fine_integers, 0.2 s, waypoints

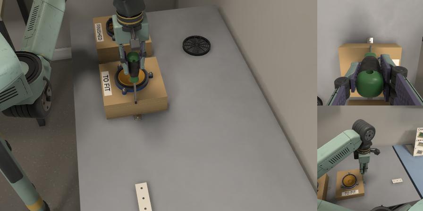R 501 -112 232, 0 1 -100, -89 46 0, 31. Base. Camera 123 -688 873, 40 50 -77, 78 -63 0
50056,-11196,23211,-16234,26821,65,3139,0,0,0

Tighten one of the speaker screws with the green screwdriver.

49869,-11430,25610,-17091,26382,22,1819,-5,3,-2
